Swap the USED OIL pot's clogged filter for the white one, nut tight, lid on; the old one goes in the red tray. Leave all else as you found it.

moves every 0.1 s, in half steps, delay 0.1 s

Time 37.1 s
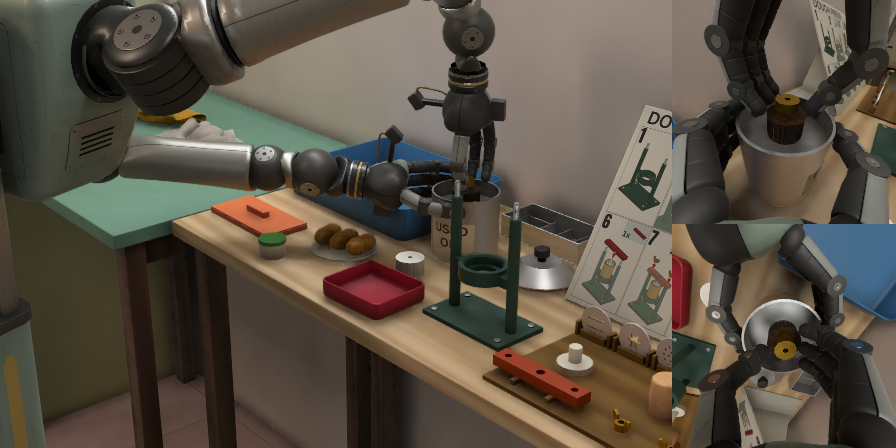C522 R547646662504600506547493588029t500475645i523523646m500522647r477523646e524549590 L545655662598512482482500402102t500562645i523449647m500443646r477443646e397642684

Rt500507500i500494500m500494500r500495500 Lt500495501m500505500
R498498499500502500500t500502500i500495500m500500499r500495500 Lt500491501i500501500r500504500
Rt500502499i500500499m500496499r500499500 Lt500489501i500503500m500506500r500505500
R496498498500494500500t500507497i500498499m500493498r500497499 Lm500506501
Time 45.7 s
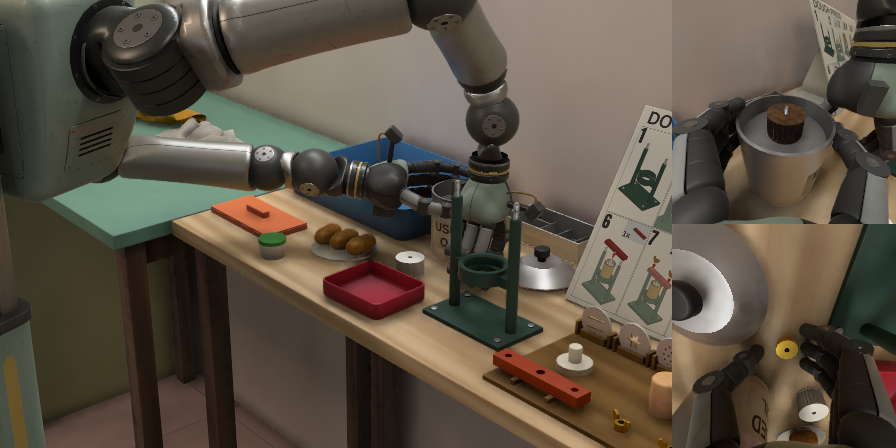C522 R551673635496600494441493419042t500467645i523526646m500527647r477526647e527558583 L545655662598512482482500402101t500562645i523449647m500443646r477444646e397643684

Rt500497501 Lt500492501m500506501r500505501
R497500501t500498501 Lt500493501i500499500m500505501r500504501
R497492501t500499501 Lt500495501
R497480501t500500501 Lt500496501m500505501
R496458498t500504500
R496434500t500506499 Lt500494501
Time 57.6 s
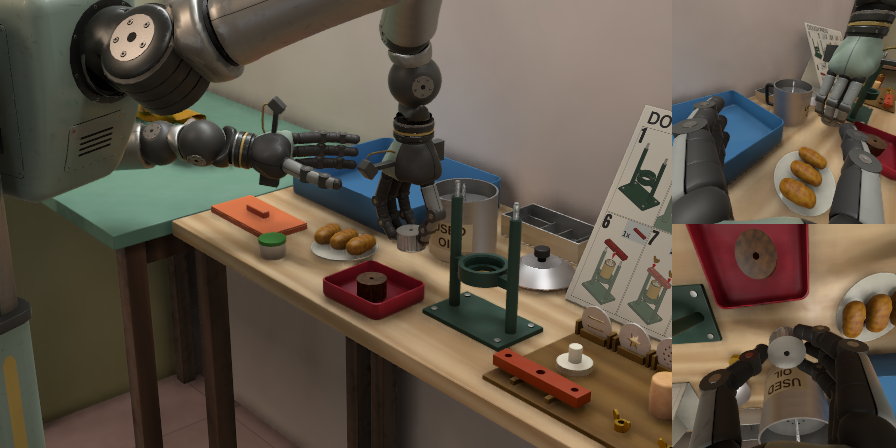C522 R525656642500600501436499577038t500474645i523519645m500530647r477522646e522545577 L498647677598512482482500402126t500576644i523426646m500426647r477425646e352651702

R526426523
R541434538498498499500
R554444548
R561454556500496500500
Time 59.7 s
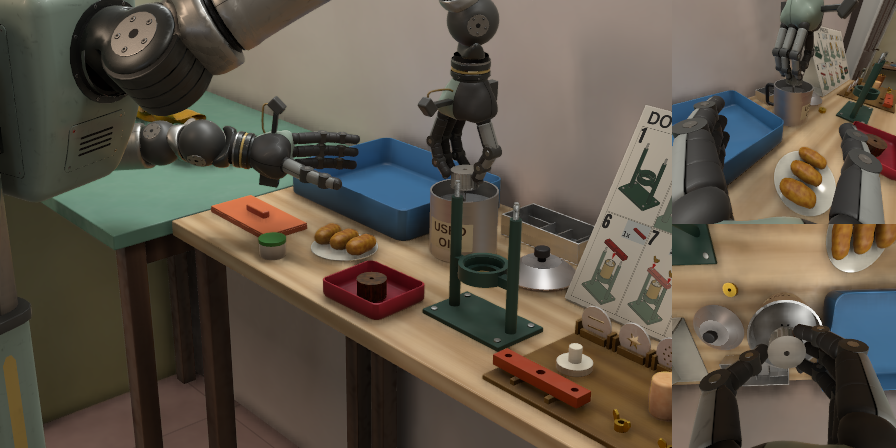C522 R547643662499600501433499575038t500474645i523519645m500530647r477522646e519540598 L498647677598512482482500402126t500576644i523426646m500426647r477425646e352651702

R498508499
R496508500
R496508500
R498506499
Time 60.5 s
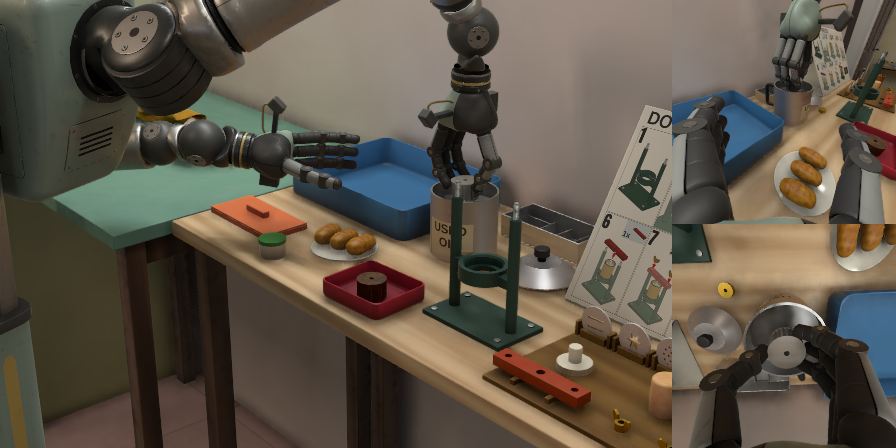C522 R547648662499600501433499575038t500474645i523519645m500530647r477522646e520542598 L498647677598512482482500402126t500576644i523426646m500426647r477425646e352651702

R497508501
R497508501
R496506500
R496506498
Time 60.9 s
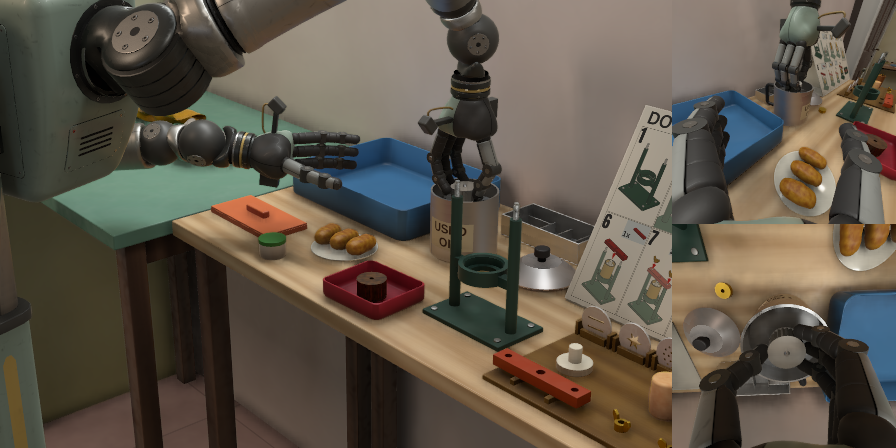C522 R547650663499600501433499575038t500474645i523519645m500530647r477522646e521543599 L498647677598512482482500402126t500576644i523426646m500426647r477425646e352651702

R496508498
R496510498
R496496498
hold
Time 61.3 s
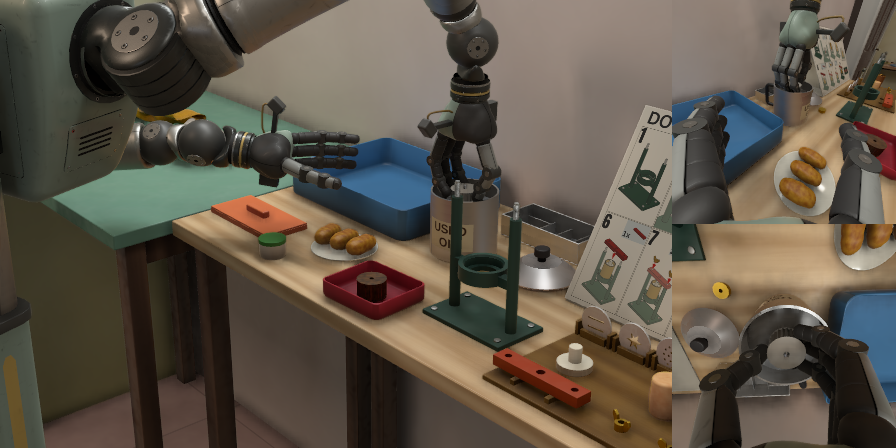C522 R547651663499600501433498575038t500474645i523519645m500530647r477521645e521543599 L498647677598512482482500402126t500576644i523426646m500426647r477425646e352651702

hold
hold
hold
hold
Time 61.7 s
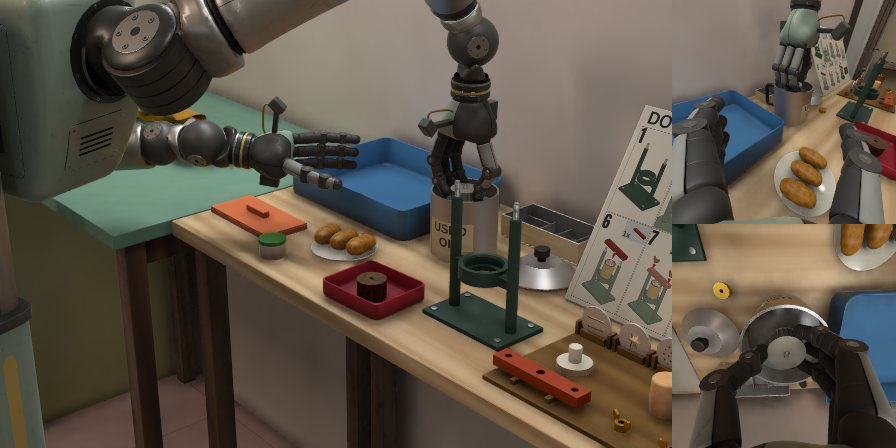C522 R547651662499600501433499575038t500474645i523519645m500530647r477522645e521543599 L498647677598512482482500402126t500576644i523426646m500426647r477425646e352651702

Rt500505499m500492498r500499500 L507500495
R498496499t500499500m500499500r500499500 L523500487
Ri500501500m500501500r500501500 L547500476
L567502468
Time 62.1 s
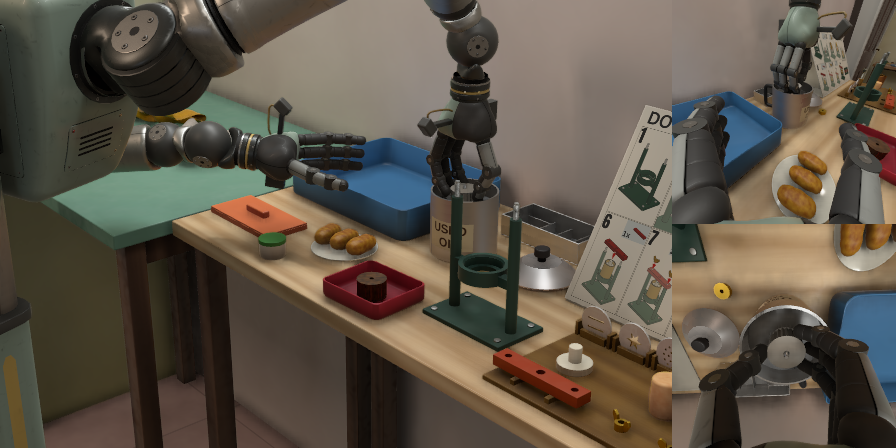C522 R547650662499600501433499575041t500472645i523520645m500531647r477522646e521543599 L504647675598512482482500402126t500576644i523426646m500426647r477425646e358652700

Rt500499500i500502500m500501500r500502500 L577502463e582496474
R497494501i500502500m500501500r500502500 L574502465e577492476
R496484500t500495500i500506500m500505500r500505500 L554502472e557492479
R496470500t500493500i500510501m500506499r500508500 L529498484
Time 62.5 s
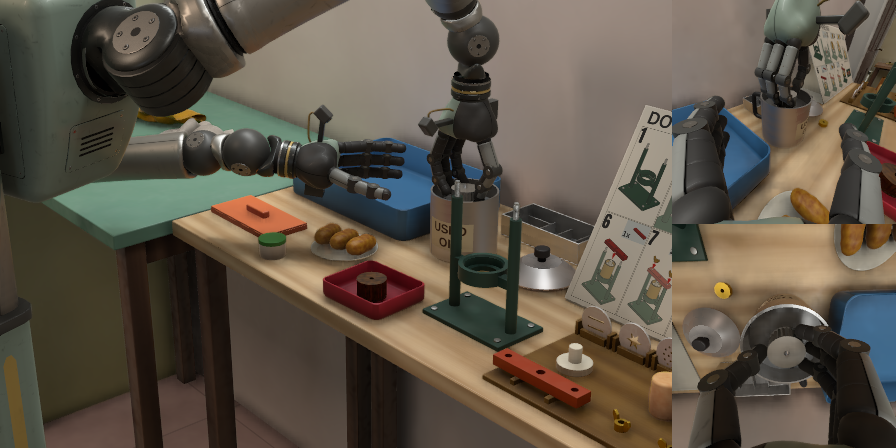C522 R547649662499600501433499575044t500471645i523522645m500533647r477525646e520543599 L520648667598512482482500402126t500576644i523426646m500426647r477425646e373651695

R496454500t500494500i500510501m500504499r500508501 L511498492
R496446495500494500500t500503500i500501501m500496499r500499501
R499454486498472499500m500494500
R501468473498448499500m500495500r500496500
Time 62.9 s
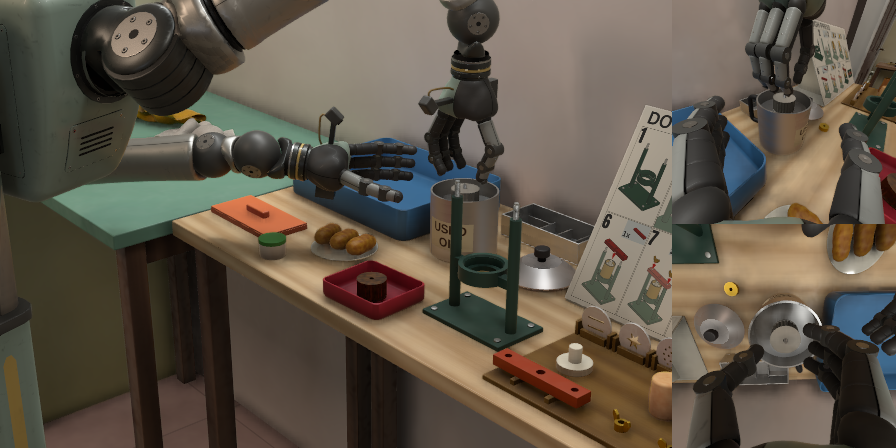C522 R547640661499600500427499569047t500469645i523528646m500533647r477528647e518537596 L522648667598512482482500402126t500576644i523426646m500426647r477425646e375651694

R501488464497430501500m500495500
R502506458499422502500m500495500
R503516456499418502500t500501500m500499500r500499500e503504481
R502518455499416502500m500497500e509512480
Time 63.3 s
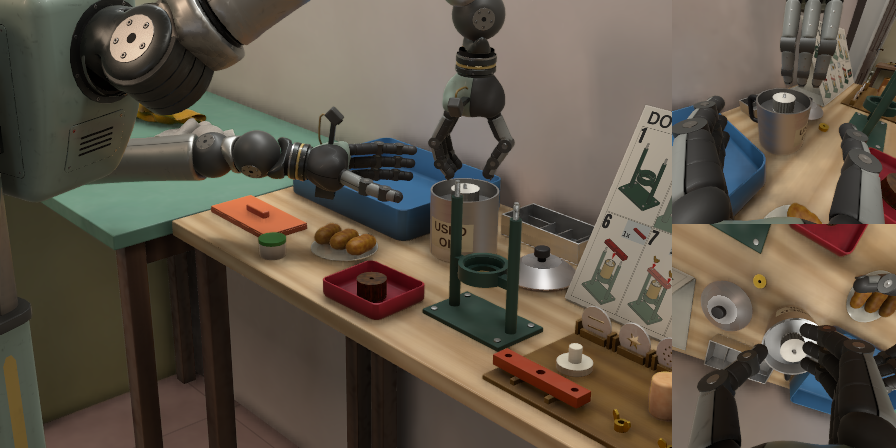C522 R548640653498600499402499519039t500472645i523526646m500529647r477527647e517535592 L522648667598512482482500402126t500576644i523426646m500426647r477425646e375651694

R502520455499416502500
R501520457499416502500
R501524457498416504500
R502532458498416504500
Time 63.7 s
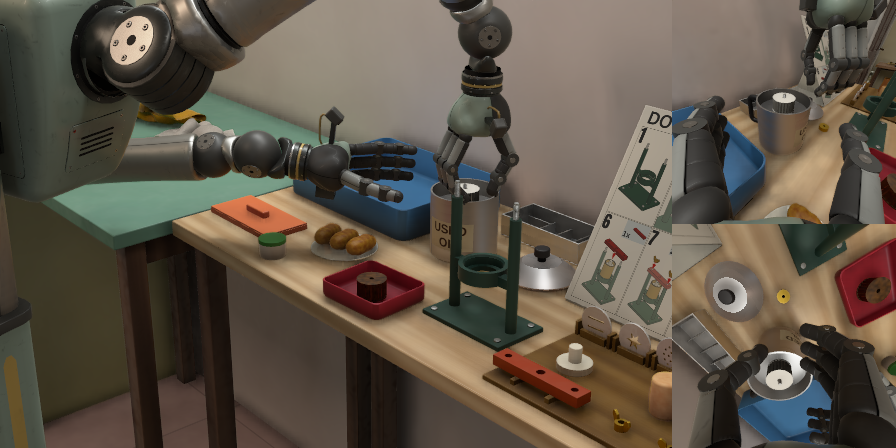C522 R549645643497600496409496458037t500472645i523526646m500527647r477526647e517534589 L522648667598512482482500402126t500576644i523426646m500426647r477425646e375651694

R503550456500416504500
R501566460500424504500
R500574470501446503500
R499574481499470502500
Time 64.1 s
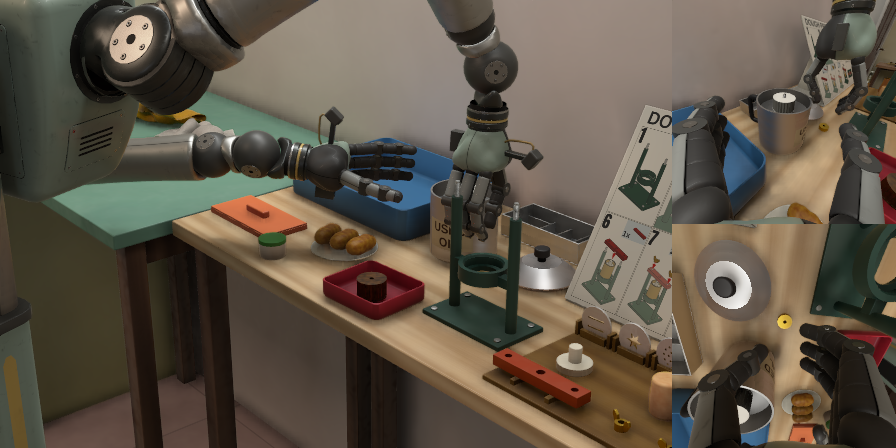C522 R550659635496600493444493417037t500472645i523526646m500527647r477526647e519538590 L522648667598512482482500402126t500576644i523426646m500426647r477425646e375651694

R499554493500488500500
R498532499
R496512500
R496502500
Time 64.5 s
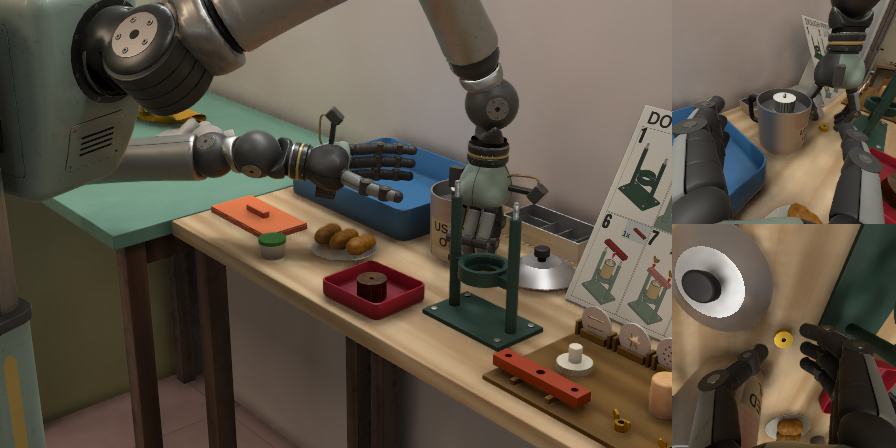C522 R550668634497600493449492414037t500472645i523526646m500527647r477526647e521542593 L522648667598512482482500402126t500576644i523426646m500426647r477425646e375651694

hold
hold
hold
R499508497
R502520496t500502500m500498500r500498500
